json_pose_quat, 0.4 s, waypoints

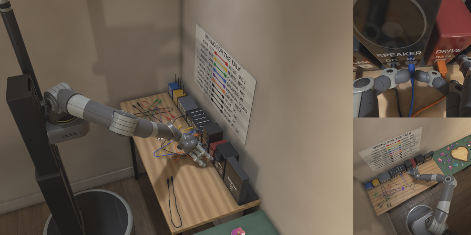R 744 -167 43, 72 -6 -70, -11 -99 -2, 6, tips 0 -15 158, 30 95 176, 0 14 161, -30 95 176. Base. Camera 155 -1349 1382, 26 72 -64, 94 -35 -1
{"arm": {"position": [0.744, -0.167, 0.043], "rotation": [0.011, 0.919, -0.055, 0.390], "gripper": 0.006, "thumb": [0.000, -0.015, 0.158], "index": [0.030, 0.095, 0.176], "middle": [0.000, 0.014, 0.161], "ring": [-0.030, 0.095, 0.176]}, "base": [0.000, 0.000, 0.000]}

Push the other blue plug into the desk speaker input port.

{"arm": {"gripper": 0.012, "thumb": [0.000, -0.020, 0.158], "index": [0.030, 0.096, 0.176], "middle": [0.000, 0.018, 0.162]}}
